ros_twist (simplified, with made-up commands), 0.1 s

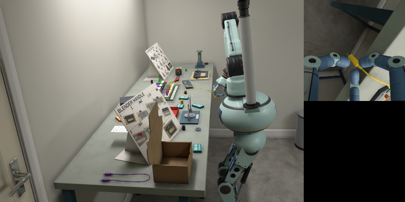R 123 -386 838, 49 6 -87, 87 -3 49, 19, tips 0 -17 133, 15 9 132, -15 9 132. Base. Camera 72 1833 1629, 22 -91 -34, -97 -21 -9

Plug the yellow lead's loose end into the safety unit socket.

twist: {linear: {x: 0.022, y: -0.008, z: -0.010}, angular: {x: -0.13, y: -0.16, z: -0.08}}
gripper: {position: 0.019}
thumb: {thumb_x: 0.000, thumb_y: 0.000, thumb_z: 0.000}
index: {index_x: 0.000, index_y: 0.000, index_z: 0.000}
middle: {middle_x: 0.000, middle_y: 0.000, middle_z: 0.000}
cmd_vel: {linear: {x: 0.000, y: 0.000}, angular: {z: 0.00}}
